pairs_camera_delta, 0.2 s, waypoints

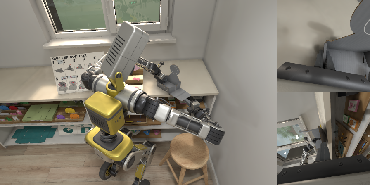R 344 58 1240, -33 -52 78, 13 80 59, 0. L 220 -106 1440, 58 39 71, 50 51 -70, 8. Base. Camera 923, -5 -74 -67

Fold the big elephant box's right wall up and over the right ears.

R: position x=+8 y=+9 z=-8 rotation rx=-2.9 ry=-12.0 rz=-8.9 | L: position x=-10 y=-13 z=+18 rotation rx=+2.8 ry=-2.6 rz=-0.3 grip=-8 | base forward=+0 left=+0 turn_left=+0.0
